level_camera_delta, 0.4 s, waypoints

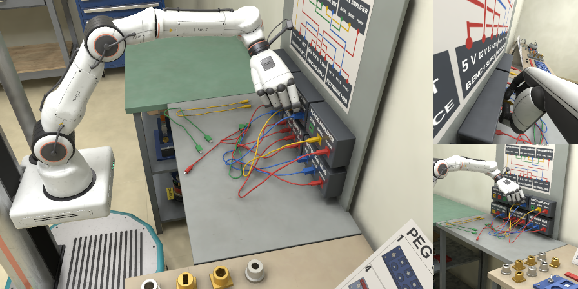R 213 612 933, 39 92 -8, 10 -12 -99, 0, tips 22 53 154, 27 81 157, 9 64 89, -15 61 79, -32 59 72. Base. Camera 775, -2 62 78, 100 3 0

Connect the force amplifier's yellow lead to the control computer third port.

R500500499500499501506t501495501i497507500m500497510r501497508l501498505 B500500500
